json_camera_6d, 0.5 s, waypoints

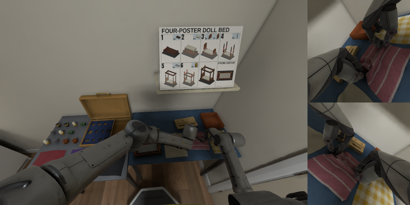R 405 277 792, -5 72 70, -12 -70 71, 0, tips 18 49 132, 25 60 136, 7 57 134, -11 47 60. L 279 260 819, -1 72 69, -50 60 -63, 2, tips 17 -42 134, 25 -60 136, 7 -60 135, -11 -43 72. Base. Head -4 45. Camera 784, 0 -71 -71
{"right": {"position": [0.405, 0.277, 0.792], "rotation": [-0.991, 0.050, -0.124, -0.123, -0.696, 0.708], "gripper": 0.000, "thumb": [0.018, 0.049, 0.132], "index": [0.025, 0.060, 0.136], "middle": [0.007, 0.057, 0.134], "ring": [-0.011, 0.047, 0.060]}, "left": {"position": [0.279, 0.260, 0.819], "rotation": [0.867, 0.354, -0.352, -0.499, 0.596, -0.630], "gripper": 0.002, "thumb": [0.017, -0.042, 0.134], "index": [0.025, -0.060, 0.136], "middle": [0.007, -0.060, 0.135], "ring": [-0.011, -0.043, 0.072]}, "base": [0.000, 0.000, 0.000], "head": [-0.069, 0.785]}

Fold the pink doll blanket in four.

{"right": {"position": [0.405, 0.277, 0.793], "rotation": [-0.991, 0.050, -0.124, -0.123, -0.696, 0.708], "gripper": 0.000, "thumb": [0.019, 0.065, 0.125], "index": [0.023, 0.048, 0.131], "middle": [0.006, 0.050, 0.130], "ring": [-0.011, 0.047, 0.060]}, "left": {"position": [0.281, 0.260, 0.819], "rotation": [0.805, 0.445, -0.392, -0.591, 0.550, -0.590], "gripper": 0.002, "thumb": [0.017, -0.041, 0.134], "index": [0.025, -0.059, 0.135], "middle": [0.007, -0.059, 0.135], "ring": [-0.011, -0.043, 0.072]}, "base": [0.000, 0.000, 0.000], "head": [-0.069, 0.784]}
